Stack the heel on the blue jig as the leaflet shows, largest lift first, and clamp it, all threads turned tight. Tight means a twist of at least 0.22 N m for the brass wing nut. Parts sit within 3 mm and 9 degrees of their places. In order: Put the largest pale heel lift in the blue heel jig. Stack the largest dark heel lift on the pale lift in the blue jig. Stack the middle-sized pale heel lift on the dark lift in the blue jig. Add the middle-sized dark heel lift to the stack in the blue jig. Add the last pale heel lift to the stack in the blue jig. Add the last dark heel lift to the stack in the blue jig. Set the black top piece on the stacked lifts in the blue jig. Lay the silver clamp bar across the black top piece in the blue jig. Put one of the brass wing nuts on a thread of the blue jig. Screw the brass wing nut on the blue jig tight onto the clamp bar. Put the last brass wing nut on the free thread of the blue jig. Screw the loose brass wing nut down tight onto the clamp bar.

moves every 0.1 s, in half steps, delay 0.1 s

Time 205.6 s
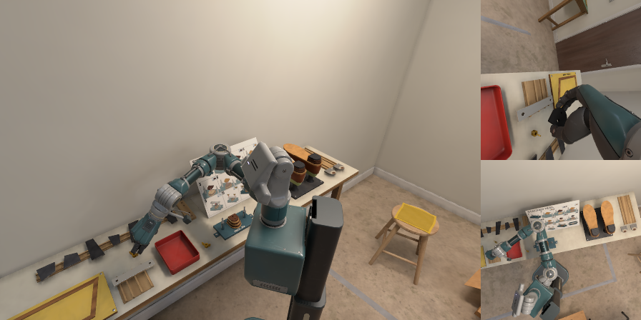C532 R409696417452584523470509405034t515521624i523570626m506571625r490542557l478541552e480650499

R568464599533460533500
R576468596535466528500
R585476596535474519500
R595488594529480505500
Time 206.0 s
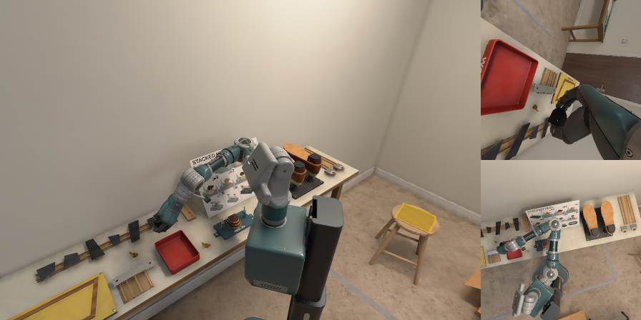C532 R422688437427565522494527404034t515521624i523570626m506571625r490542556l478542551e507650513

R603502591519486487500
R609514583510488469500
R611522573503486457500
R612524562496482447500
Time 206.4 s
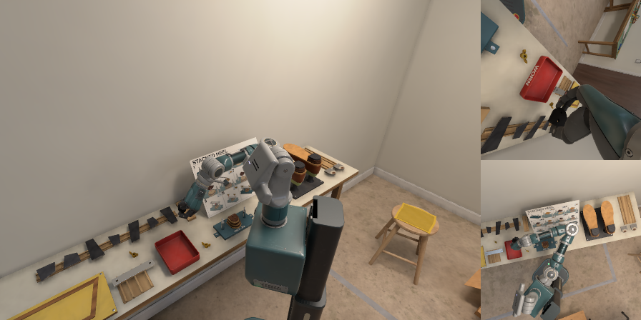C532 R442688456427565523507540409034t515521624i523570626m506571625r490542556l478542551e534654517

R612524554492478443500
R611522546490474438500
R611524542489472435500
R604530538491472436500
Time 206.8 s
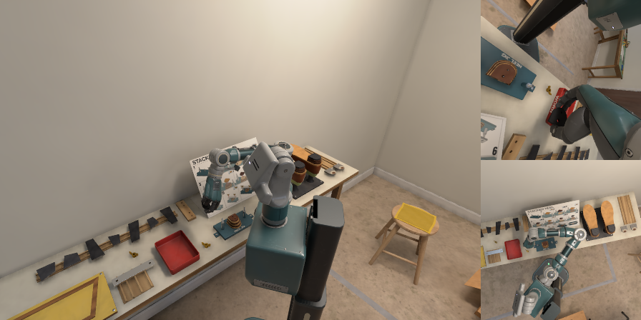C532 R466694467453587510534529410034t515521624i523570626m506571625r490542556l478542551e548657515

R596540535495474440500
R580558527497478450500
R560576518498482462500
R539576512501488474500
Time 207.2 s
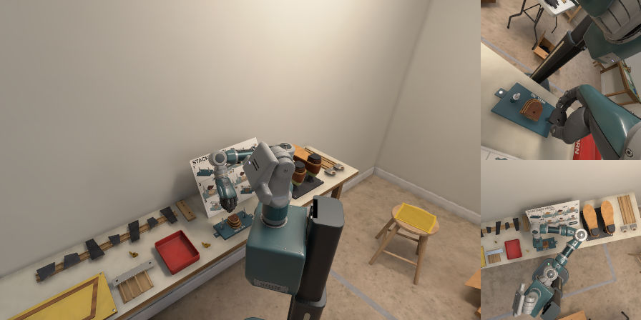C532 R486702473488599500557507418034t515521624i523570626m506571625r490542556l478542551e550658515

R520560505
R506538501
Rt499511498r500501500
hold
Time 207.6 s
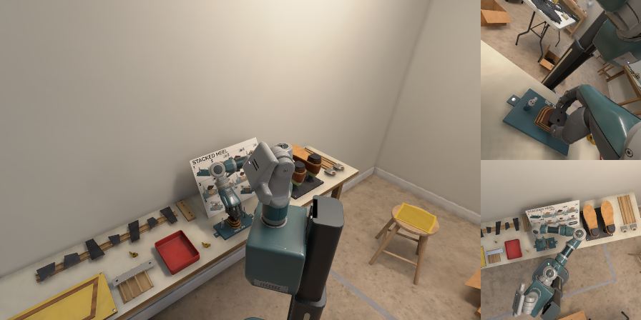C532 R492715475500600500561500421034t515521624i523570626m506571625r490542556l478542551e549659515

R501498498500500500500
hold
hold
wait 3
R503506499t501511498
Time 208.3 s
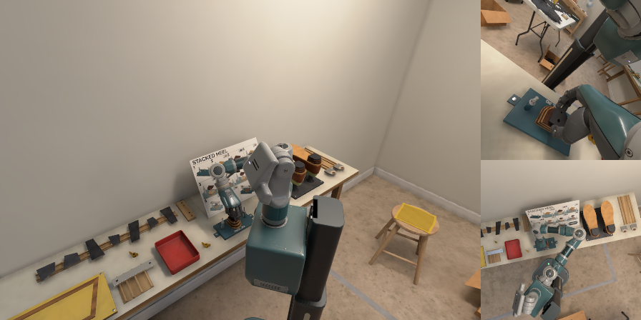C532 R492715475500600500561500421034t514521624i523570626m506571625r490543556l478542551e549659515

R503512499
R503514499500502500500
R501510498
R501506498
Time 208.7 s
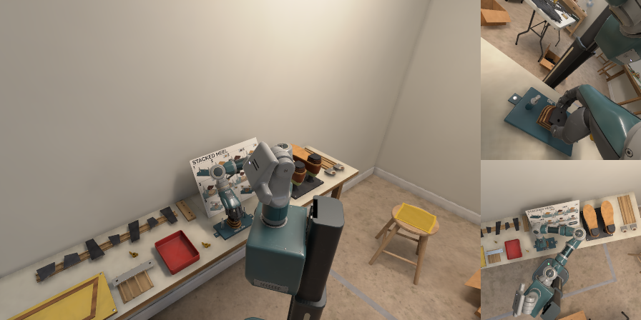C532 R492718475500600500561500421034t514521624i523570626m506571625r490543556l478542551e549659515

R501506498
hold
hold
R501500498t501512498m500496500
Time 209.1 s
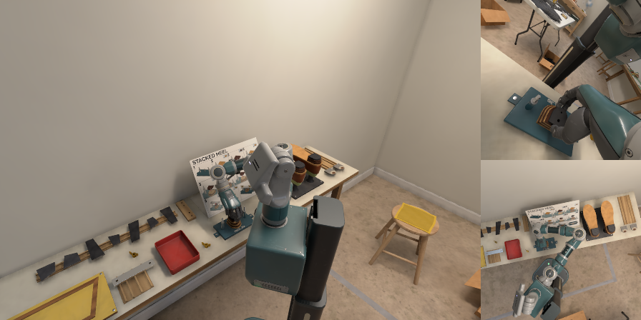C532 R492718475500600499561499421034t515521624i523570626m506571624r490543556l478542551e549659515

R501494498
R501492498
R501490498
Ri500494499m500494499
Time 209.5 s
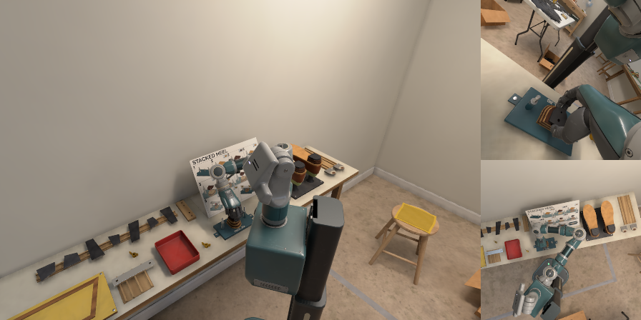C532 R492717475500600499561500421034t515522624i523570626m506572625r490543556l478542551e549659515

R502496496
hold
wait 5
R503502499t502511498i499494498m500494498
R502506501
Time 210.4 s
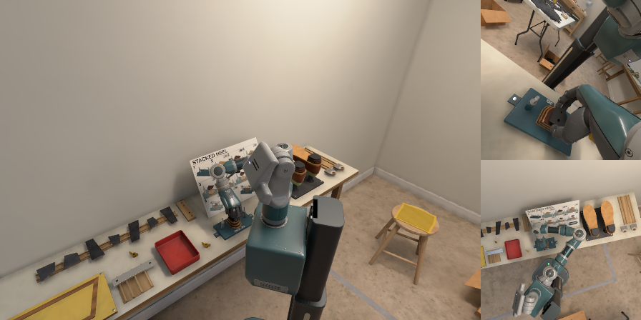C532 R492716475500600500561500420034t515522624i524570626m506572626r490543556l478542551e549659515

R502508501
R501506498
R502504496
R501506498
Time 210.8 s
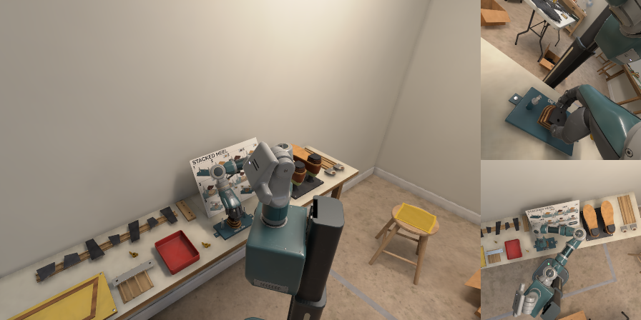C532 R492718476500600499561500420034t516521624i524570625m506571625r490543556l478542551e550659515

hold
hold
hold
R501498498
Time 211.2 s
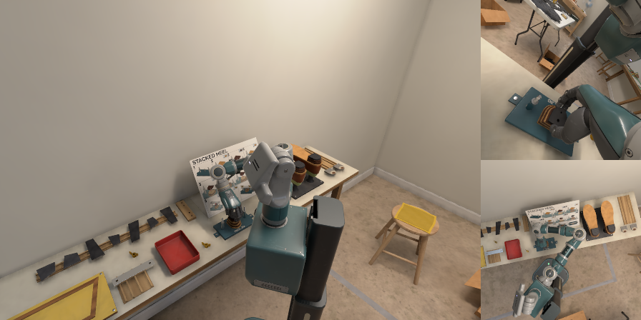C532 R492718476500600499561499421034t516521625i524570625m506571624r490543556l478542551e549659515

R501494498
R501490498
R499490497
hold
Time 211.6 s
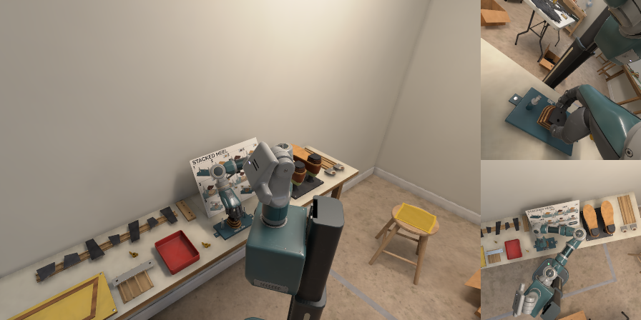C532 R492717476500600499561500421034t516521624i524570625m506571625r490543556l478542551e550659515

hold
hold
R504498497t499512498m500495499
hold
hold
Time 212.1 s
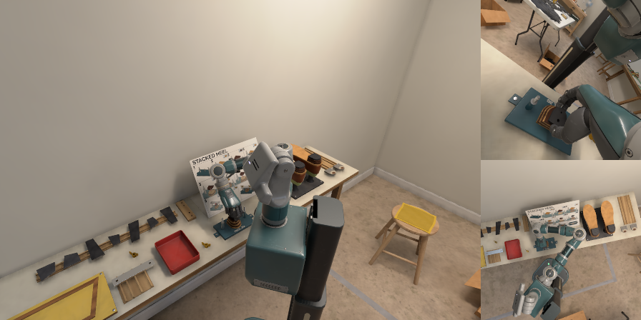C532 R492716476500600500561500421034t516521624i524570625m506571625r490543556l478542551e550659515

hold
hold
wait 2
R499504497500498500500
R500508496
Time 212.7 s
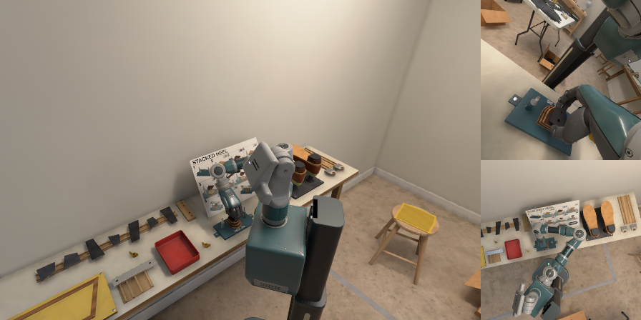C532 R492716476500600500561500421034t515521624i524570625m506571625r490543556l478542551e550659515

R500508496
R502506496t502512497
R501506498
R501506498
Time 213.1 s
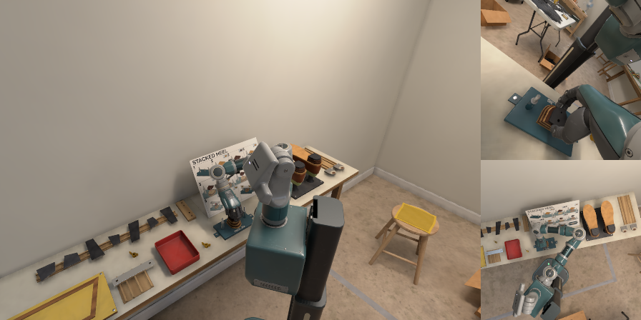C532 R492718475500600499561499421034t515521624i524570625m506571625r490543556l478542551e549659515

hold
hold
R501500498
R501494498
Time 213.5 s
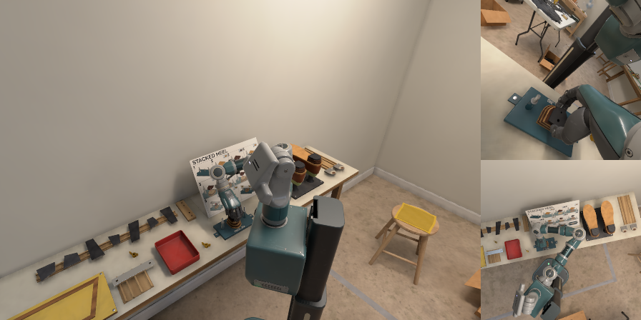C532 R492718475500600499561499421034t516521624i524570625m506571625r490543556l478542551e549659515

R501492498
R501490498
hold
hold
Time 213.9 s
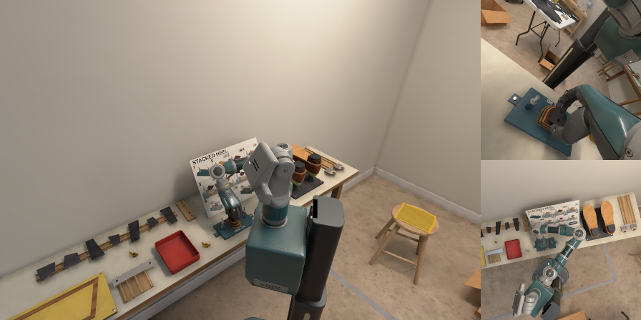C532 R492716475500600499561500421034t516522624i524570625m506571625r490543556l478542551e549659515

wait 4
R500502500500498500500
R502506501500496500500
R502508501
R503506499t500511498
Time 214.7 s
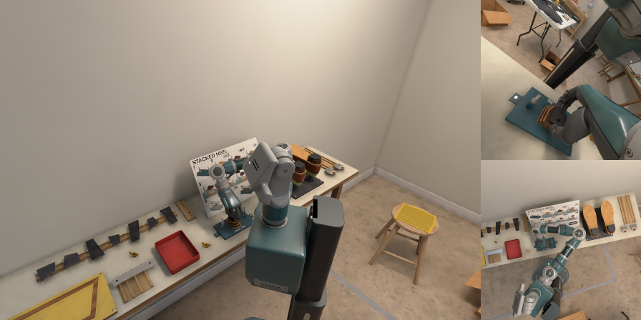C532 R492717476500600499563499422034t516522624i524570625m506571625r490543556l478542551e549659515

R501504498
R501506498
hold
hold
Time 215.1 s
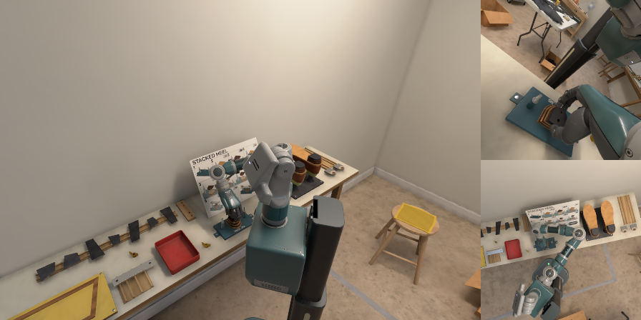C532 R492718476500600499563499422034t516521624i524570625m506571625r490543556l478542551e549659515

hold
R501498498
R501494498
R501492498
R501490498
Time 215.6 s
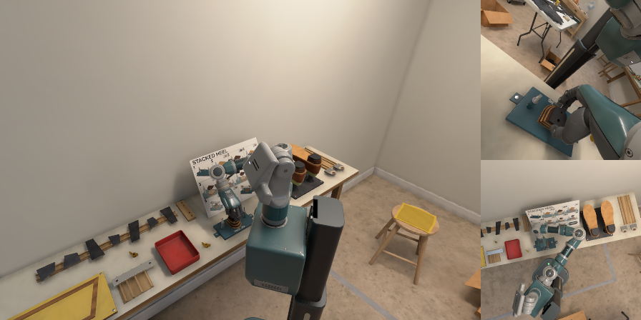C532 R492717476500600499563499422034t515521624i524570625m506571625r490543556l478542551e549659515

hold
hold
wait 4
R503502495
R503506495
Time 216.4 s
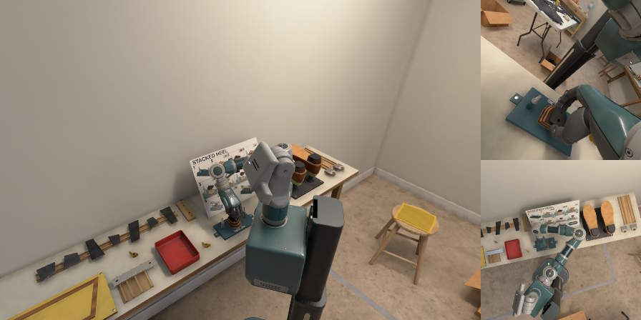C532 R492716476500600499563499422034t515521624i524570625m506571625r490543556l478542551e549659515

R504508495
R502506496
R502506496
hold
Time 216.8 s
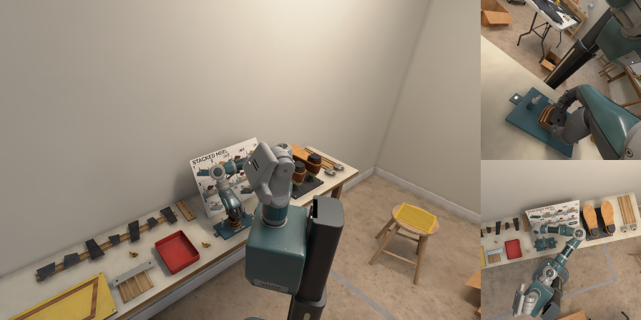C532 R492718476500600499563499422034t515521624i524570625m506571625r490543556l478542551e549659515

R501504498
hold
hold
R501498498
R501494498
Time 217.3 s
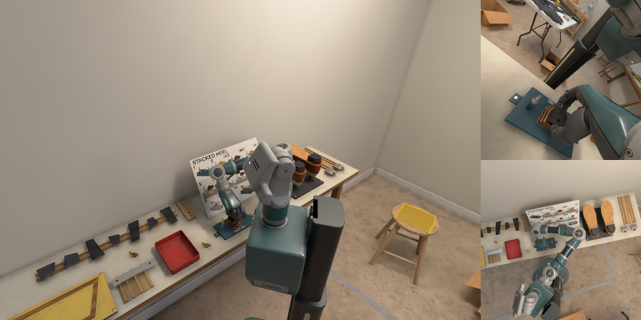C532 R492718475500600499563499422034t515521624i524570625m506571625r490543556l478542551e549659515

R501492498
R501490498
hold
hold
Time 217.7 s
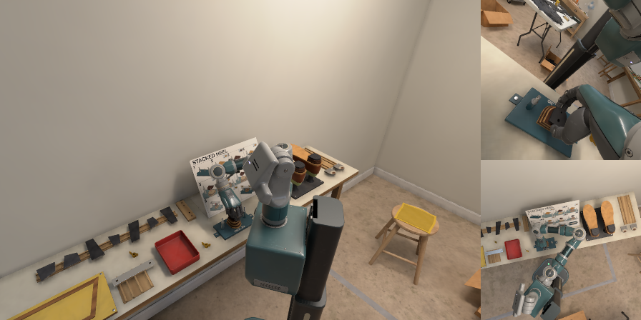C532 R492717476500600499563499422034t515521624i524570625m506571625r490543556l478542551e549659515

hold
hold
R502498496
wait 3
R499504497
R497508496502502501500
R499510497
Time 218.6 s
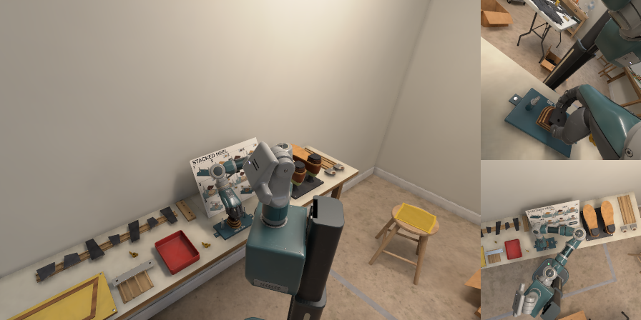C532 R492716475500600499563500422034t515521624i524570625m506571625r490543556l478542551e549659515

R501508498
R501506498
R501506498
hold
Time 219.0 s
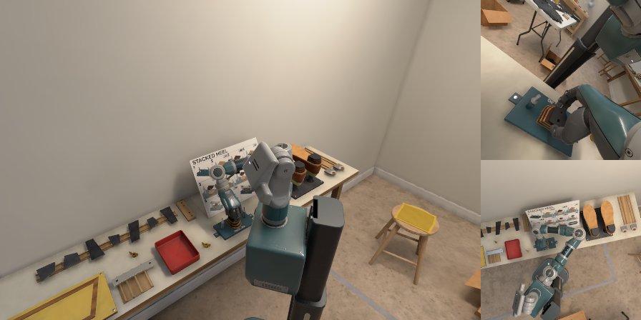C532 R492718475500600500562500422034t515521624i524570625m506571625r490543556l478542551e549659515

hold
R500500500
R500494500
R501492498
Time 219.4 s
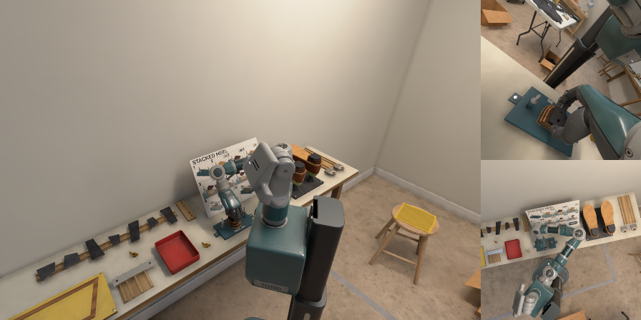C532 R492718475500600500562500422034t515521624i524570625m506571625r490543556l478542551e549659515

R502490496500500500500
hold
hold
hold
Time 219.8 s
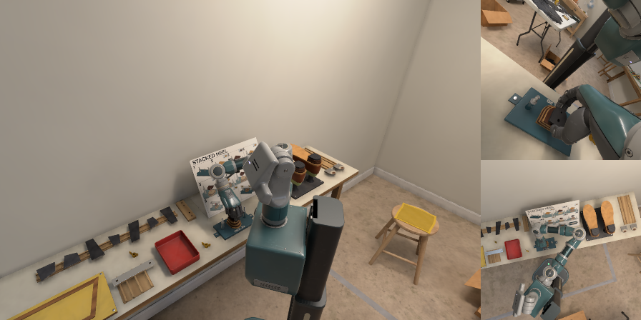C532 R492716475500600500562500422034t515521624i524570625m506571625r490543556l478542551e549659515

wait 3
R501502498
R503506499
R503508499
R503508499
R501506498
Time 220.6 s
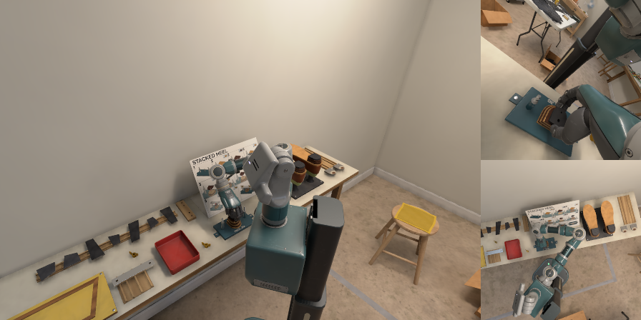C532 R492717476500600500562500422034t515521624i524570625m506571625r490543556l478542551e549659515

hold
hold
R501500498
R501494498
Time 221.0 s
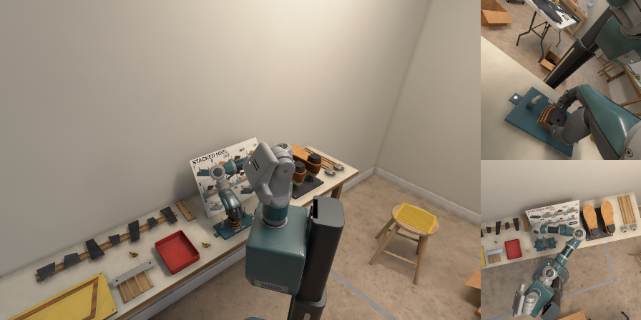C532 R492718475500600499562499422034t515521624i524570625m506571625r490543556l478542551e549659515

R501492498
R501490498
hold
hold
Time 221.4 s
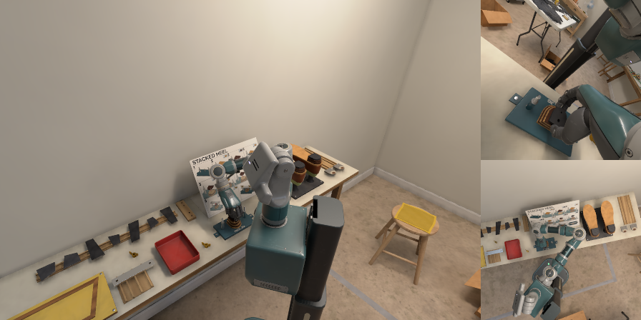C532 R492717476500600499562500422034t515521624i524570625m506571625r490543556l478542551e549659515

hold
R499484497
R495464496501500503500
R481436489504504511500
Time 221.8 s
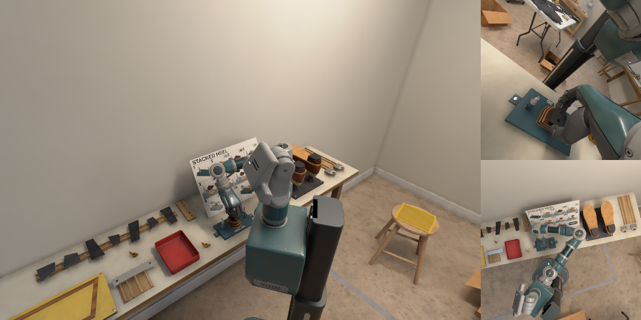C532 R492714476500600500562500422034t515521624i524570625m506571625r490543556l478542551e549659515

R462420482505510522500
R434426471509516537500
R411448459512520550500
R396470453515522556500
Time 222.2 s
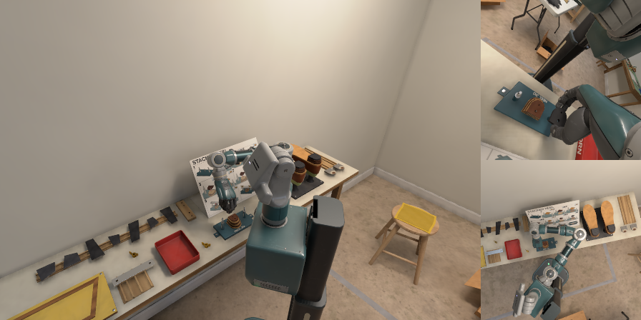C532 R481700472481598505554515417034t515521624i524570625m506571625r490543556l478542551e548657515

R391484450516524559500
R390492447517524557500
R387494444513524555500t501512498i499495499m500494498e439492502
R384494440511524552500e423490503
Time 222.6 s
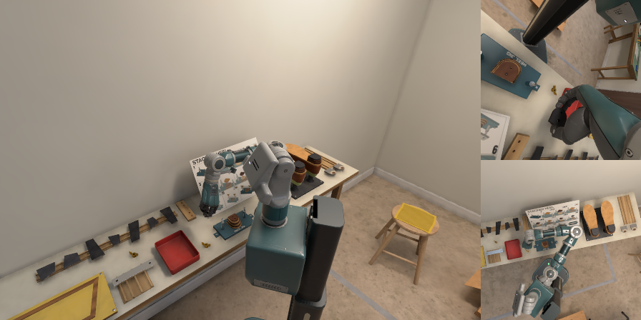C532 R458697463448583522529541414034t515521624i524570625m506571625r490543556l478542551e540656516

R382494437505524549500e407488495
R384498431499522544500e398500491
R384500427495522538500e386504483
R391504417489526528500
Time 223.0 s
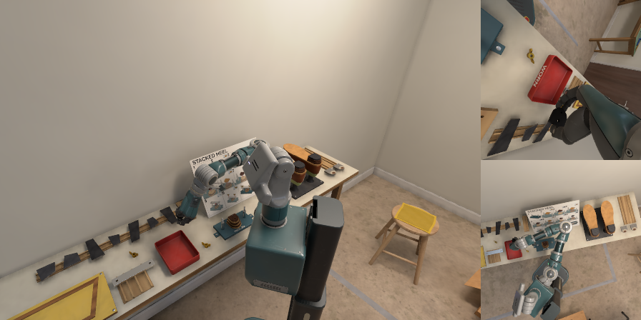C532 R434695452430563534501548412034t515521624i524570625m506571625r490543556l478542551e521654516

R399508405484530519500
R418512394476534504500
R434518388470538492500
R445520387465542481500
